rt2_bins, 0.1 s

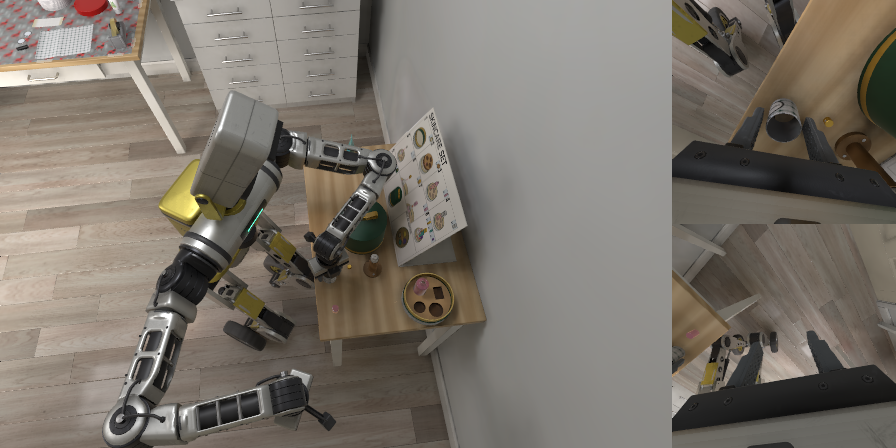R 398 -321 192, 0 1 -100, 14 -99 -1, 62. L 294 44 37, 0 0 -100, 60 80 0, 55. Base. Camera 508 -326 1200, -21 41 -89, 90 44 -1

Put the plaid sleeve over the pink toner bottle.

0 128 128 128 128 128 128 111 128 128 128 128 128 128 173 128 128 128
